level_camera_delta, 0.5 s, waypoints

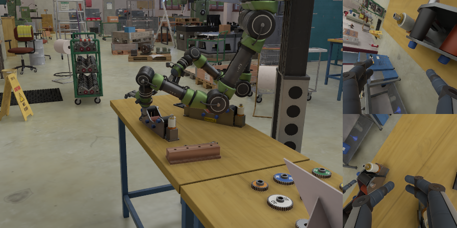R -20 438 1833, -47 88 0, 44 23 87, 22, tips 0 -20 145, 12 19 146, -12 19 147. L -184 481 1628, -46 56 69, 50 81 -33, 113, tips 0 66 145, 12 -65 146, -12 -65 146. Base. Camera 595, 0 30 95, 100 0 0

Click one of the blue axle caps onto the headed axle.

Rt500500500i500500500m500500500 L530498525465559529499t500500501i500500501m500501501 B500500500
